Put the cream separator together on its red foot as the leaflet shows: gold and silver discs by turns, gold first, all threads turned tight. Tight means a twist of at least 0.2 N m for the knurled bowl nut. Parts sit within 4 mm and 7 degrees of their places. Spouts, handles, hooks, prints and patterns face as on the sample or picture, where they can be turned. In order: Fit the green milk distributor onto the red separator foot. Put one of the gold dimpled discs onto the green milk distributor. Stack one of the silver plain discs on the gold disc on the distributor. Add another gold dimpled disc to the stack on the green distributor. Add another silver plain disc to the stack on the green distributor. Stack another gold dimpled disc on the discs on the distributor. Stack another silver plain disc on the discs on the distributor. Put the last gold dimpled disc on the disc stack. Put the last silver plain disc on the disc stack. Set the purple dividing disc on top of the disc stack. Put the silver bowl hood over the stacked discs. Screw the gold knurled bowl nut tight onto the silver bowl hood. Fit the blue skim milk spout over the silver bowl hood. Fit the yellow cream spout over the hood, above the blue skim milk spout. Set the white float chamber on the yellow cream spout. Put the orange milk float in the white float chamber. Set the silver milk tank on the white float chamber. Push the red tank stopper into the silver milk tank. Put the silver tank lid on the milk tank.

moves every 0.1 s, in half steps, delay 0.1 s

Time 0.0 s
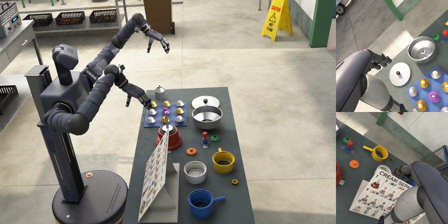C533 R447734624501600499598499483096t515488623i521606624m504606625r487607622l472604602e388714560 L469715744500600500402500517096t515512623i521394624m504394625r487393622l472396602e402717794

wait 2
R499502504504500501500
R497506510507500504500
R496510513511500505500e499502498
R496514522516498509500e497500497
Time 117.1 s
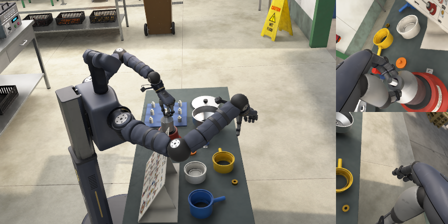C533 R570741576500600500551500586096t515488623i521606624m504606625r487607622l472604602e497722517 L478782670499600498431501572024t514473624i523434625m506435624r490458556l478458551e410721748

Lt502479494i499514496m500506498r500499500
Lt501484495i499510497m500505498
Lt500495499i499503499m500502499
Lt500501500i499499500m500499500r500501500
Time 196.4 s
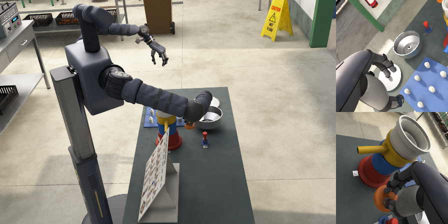C533 R510777645500600500429500571008t515534624i524554625m506559625r490543556l478542551e513704558 L469741755499600497410500543047t515485624i524422626m506422626r490460566l479461560e373677753

R465408529500516500500e512456496
R455414537500516500500e513456508
R447424543498516501500e513462520
R438434550500516500500e511472532
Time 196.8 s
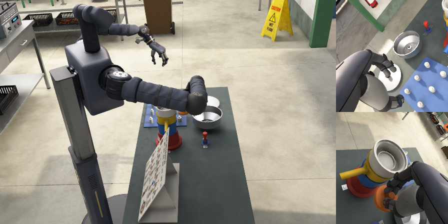C533 R501758651501600500438501578008t515534624i523554625m506559625r490543556l478542551e516694556 L469741755499600497410500543047t515485624i524422626m506422626r490460566l479461560e373677753

R430456556500518500500e511478544
R423480561501518502500e509488558
R426508559500516503500
R434536552498512501500
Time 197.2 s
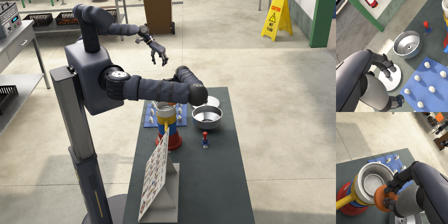C533 R486750664500600500448500586008t515534624i523554625m506559625r490543556l478542551e518689566 L469741755499600497410500543047t515485624i524422626m506422626r490460566l479461560e373677753

R453554538500508500500
R478560517
R494548502t501510497i499495499m500494498
R500524497t500508497i499496498m500495498
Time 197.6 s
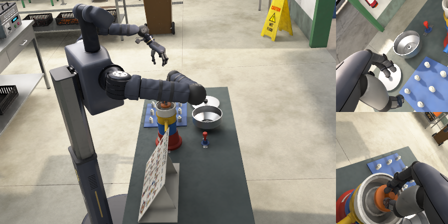C533 R477761670500600500452500588008t515534624i523554625m506559625r490543556l478542551e517695577 L469741755499600497410500543047t515485624i524422626m506422626r490460566l479461560e373677753

Rt500508498i499496499
hold
Ri500497499
R499504498503500500500
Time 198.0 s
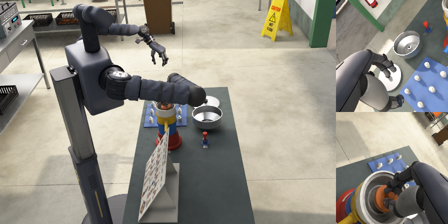C533 R478763670500600500452500588008t515533624i523554625m506559625r490543556l478542551e517697577 L469741755499600497410500543047t515485624i524422626m506422626r490460566l479461560e373677753

R499514496505500504500
R499522496
R500524497
R500518500
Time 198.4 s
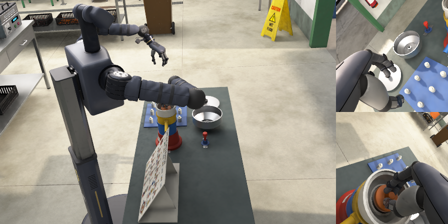C533 R477766670498600502452497588008t515533624i524554625m506559625r490543556l478542551e516699575 L469741755499600497410500543047t515485624i524422626m506422626r490460566l479461560e373677753

hold
hold
hold
Rt500506498i499498499m500497498
R500500500501498502500t500502500i500499500m500499500
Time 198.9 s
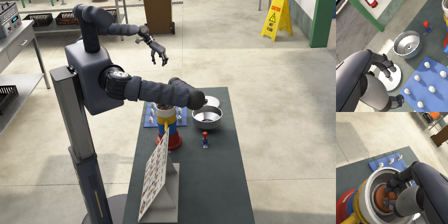C533 R477768670498600502452497588008t515534624i524554625m506559625r490543556l478542551e516700575 L469741755499600497410500543047t515485624i524422626m506422626r490460566l479461560e373677753

Rt500499500i500501500m500501500
R500496500500502500500t500498500i500502500m500502500
R499470498t500497500i500503500m500503500e506480498
R500438500t500496500i500504500m500504500e510462497
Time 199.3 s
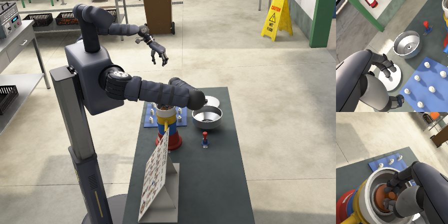C533 R477766670498600502453497588012t515531624i524556625m506562625r490543556l478542551e516699575 L469741755499600497410500543047t515485624i524422626m506422626r490460566l479461560e373677753

R500414500t500494500i500511500m500506500r500498504l500498504e512452496
R500404500t500496500l500499503e511450494
R499400498r500498507l501498506e509446496
R500400500r500500504e508446497
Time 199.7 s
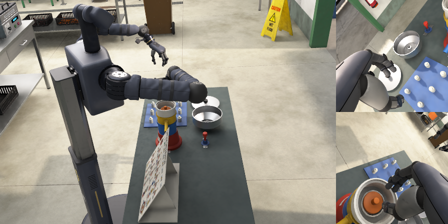C533 R477749670498600503453497588025t515526624i524566625m506567625r490541559l478540554e518691574 L469741755499600497410500543047t515485624i524422626m506422626r490460566l479461560e373677753

R500400500i500501500r500500502l500500503e506448495
R500400500r500500502l500500502e503450500
R500398500r500500502e503448500 Le497504500
R500398500e500446503
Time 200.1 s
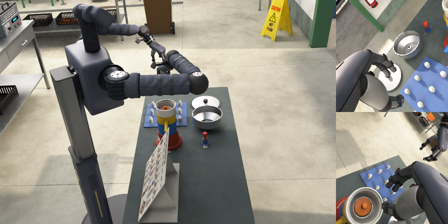C533 R477724670498600503453497588026t515526624i524567625m506568625r490541564l478539558e519677573 L469740755499600497410500543047t515485624i524422626m506422626r490460566l479461560e373677753

R499400498r500500502l501500501
R500402500
R500410500r500499501
R500422500500498500500r500499501
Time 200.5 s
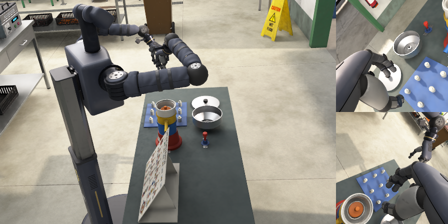C533 R477706669498600502453497588026t515526624i524567625m506568625r490541565l479539559e519669574 L469741755499600497410500543047t515485624i524422626m506422626r490460566l479461560e373678753

R500452500
hold
R500500500
hold
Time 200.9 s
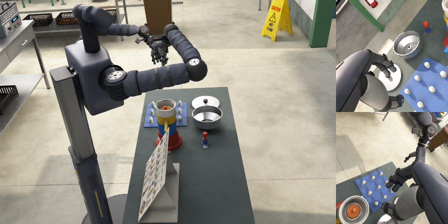C533 R477697670498600503452497588026t515526624i524567625m506568625r490540566l479539559e519665575 L469741755499600497410500543047t515485624i524422626m506422626r490460566l479461560e373678753

hold
hold
R500502500 L500502500
R500510500e499502498 L500510500e497508500
R500520500e499514498 L500520500e497520500
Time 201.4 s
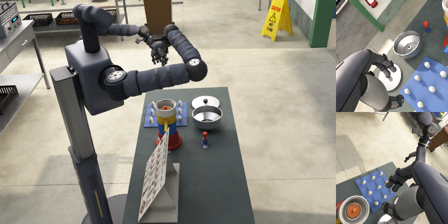C533 R477698670498600502452497588026t515526624i524567625m506568625r490540566l479539559e519665575 L469742755499600497410500543047t515485624i524422626m506422626r490460566l479461560e373678753

R500530500e499530498 L500530500e497532500
R500540500e500540500 L500540500e497542500
R500548500e502546499 L500548500e500546500
R500550500e502546499 L500550500e500542500
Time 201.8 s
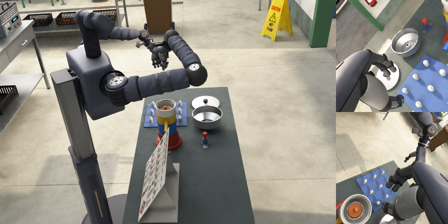C533 R477705670498600502452497588026t515526624i524567625m506568625r490540566l479539559e518670575 L469749755499600497410500543047t515485624i524422626m506422626r490460566l479461560e373684753

R500546500e500544497 L502544499e500540500
R499544498e499544498 L502544499e500542500
R499546498e500546500 L499546498e498546501
R500546500e500546500 L500546500e497546500
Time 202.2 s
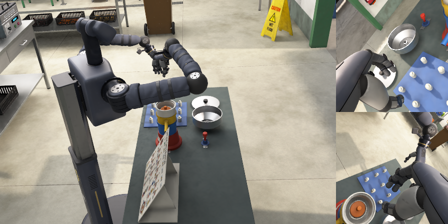C533 R477716670498600503452497588026t515526624i524567625m506568625r490540566l479539559e519680575 L469759755499600497410500543047t515485624i524422626m506422626r490460566l479461560e373693753

R500544500e500544500 L500544500e497546500
R500542500e500544500 L500542500e500544500
R500544500e500544500 L500542500e497544500
R502544499e500544500 L500542500e498544501
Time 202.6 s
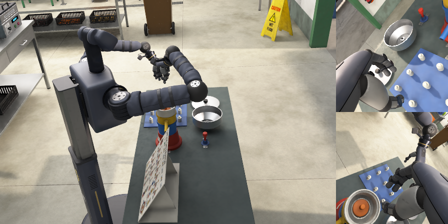C533 R477725670498600503452497588026t515526624i524567625m506568625r490540566l479539559e519690575 L469769755499600497410500543047t515485624i524422626m506422626r490460566l479461560e373703753

R500542500e500544500 L500542500e500542500
R500544500e500546500 L500546500e500544500
R499546498e500546500 L500546500e500546500
R500542500e499542498 L500542500e497544500
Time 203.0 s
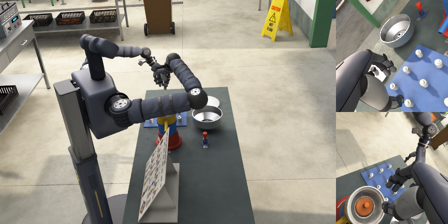C533 R477735670498600503452497588026t515526624i524567625m506568625r490540566l479539559e519700575 L469779755499600497410500543047t515485624i524422626m506422626r490460566l479461560e373713753

R500544500e500544500 L500544500e497544500
R500542500e500544500 L499542498e497544500
R499542498e500544500 L500542500e497544500
R500536500e500540500 L500536500e497542500
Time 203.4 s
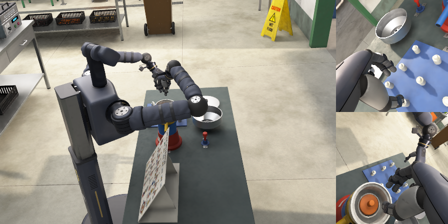C533 R477744670498600503452497588026t515526624i524567625m506568625r490540566l479539559e519709575 L469788755499600497410500543047t515485624i524422626m506422626r490460566l479461560e373722753

R500528500e500534500 L500528500e497536500
R500516500e500522500 L500518500e497522500
hold
R499502498
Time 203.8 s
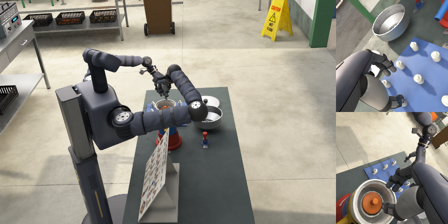C533 R477750670498600502452497588026t515526624i524567625m506568625r490540566l479539559e518716575 L469793755499600497410500543047t515485624i524422626m506422626r490460566l479461560e373730753

L499500498
hold
hold
R522502473500506500500 L528504481500494500500t500505500i500495500m500495500
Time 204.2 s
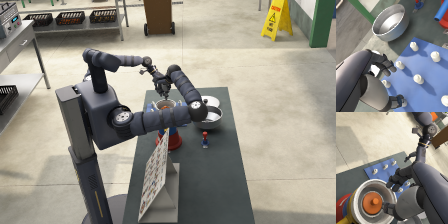C533 R477750669498600502452497588026t515526624i524567625m506568625r490540566l479539559e518716575 L469793755499600497410500543047t515485624i524422626m506422626r490460566l479461560e373730753

R544504446500512500500 L559506462502490499500t500513500i500487500m500486500
R561506426500514500500 L580508447502488499500t500519500i500481500m500481500
R567508416500516500500e487514400 L588508441502486499500e574492499
R569508415500516500500e478512396 L590510439502484499500
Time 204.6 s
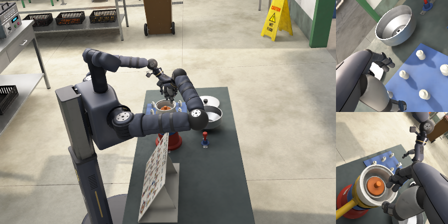C533 R487751658499600503460497591026t515526624i524567625m506568625r490540566l479539559e518719562 L481795746499600498407500536078t514499625i524406626m506406626r490460566l479461560e381730754

R567506416500516500500 L589510442502484499500
R567506416500516500500 L588510443502484499500
R568506418498516501500 L589510442502484499500
R568506418498516501500 L591510441502484499500e594492471
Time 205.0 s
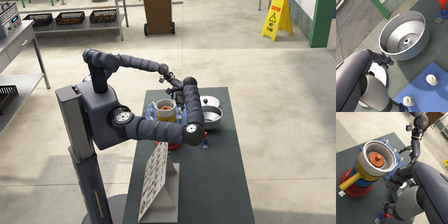C533 R502752640499600503471496596026t515526624i524567625m506568625r490540566l479539559e512722541 L501797734500600499403500525087t515504624i524402626m506403626r490460566l479461560e399728752

R568506418500516500500 L589510442502484499500e596492465
R568506418499516498500 L588508443502486499500e591494458
R567506416499516498500 L589508442502486499500e592496450
R568506418500516500500 L588510443502484499500e590502444
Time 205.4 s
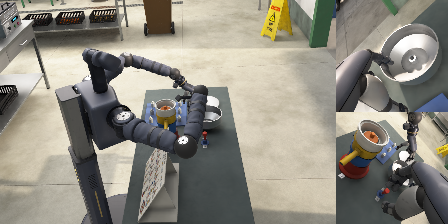C533 R517753622499600503483497598026t515526624i524567625m506568625r490540566l479539559e504725525 L520799721500600499401500515087t515504624i524402626m506403626r490460566l479461560e420727744

R570506417500518500500 L586508445502484499500e582508440
R568508418498518501500 L574508451502486499500e569510442
R568506418500516500500 L559508462502490499500e552510450
R567504419499516498500 L533504480e530506470
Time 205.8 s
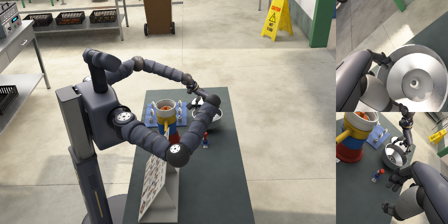C533 R532755604499600504496496600026t515526624i524567625m506568625r490540566l479539559e495727515 L537801710500600500400500504087t515504624i524402626m506403626r490460566l479461560e437728732

R567506419499516498500 L511502494499498498500
R560506424499514498500
R552504436500514500500
R532502463
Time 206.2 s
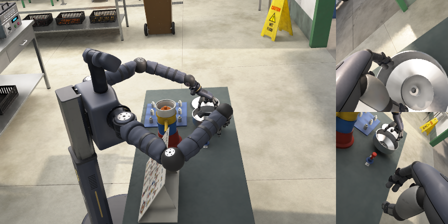C533 R547756585500600504509496600026t515526624i524567625m506568625r490540566l479539559e490728510 L540801709501600500400501502087t515504624i524402626m506403626r490460566l479461560e441729728

R512500486
hold
L498498501
hold
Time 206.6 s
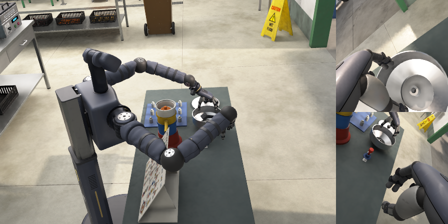C533 R548756584500600504509496599026t515526624i524567625m506568625r490540566l479539559e489728510 L540801709501600500400501502087t515504624i524402626m506403626r490460566l479461560e441729728

hold
L497532500t500491500i500507500m500508500
L497566500t500488500i500511500m500511500
L497586500t500488500i500511500m500511500
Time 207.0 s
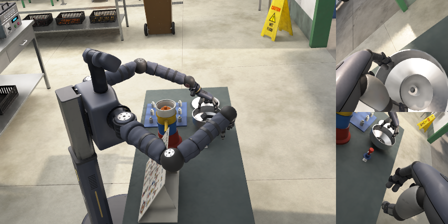C533 R548756584500600504509496599026t515526624i524567625m506568625r490540566l479539559e490728510 L540805709501600500400501502078t515500625i524406626m506407626r490460566l479461560e441730728

L500584500t500489500i500510500m500512500e511544482
L500574500t500489500i500511500m500512500
L500558500t500490500i500511500m500512500
L500542500t500490500i500512500m500513500
